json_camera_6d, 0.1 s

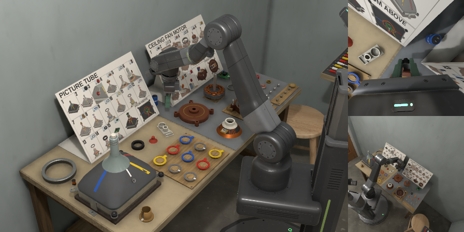R -29 -55 2053, -7 82 57, -6 -58 82, 19. Base. Camera 1198, 0 -81 -58
{"arm": {"position": [-0.029, -0.055, 2.053], "rotation": [-0.996, -0.018, -0.091, -0.064, -0.575, 0.815], "gripper": 0.019}, "base": [0.000, 0.000, 0.000]}

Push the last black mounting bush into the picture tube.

{"arm": {"position": [-0.028, -0.052, 2.047], "rotation": [-0.982, 0.146, -0.119, -0.181, -0.568, 0.803], "gripper": 0.015}, "base": [0.000, 0.000, 0.000]}
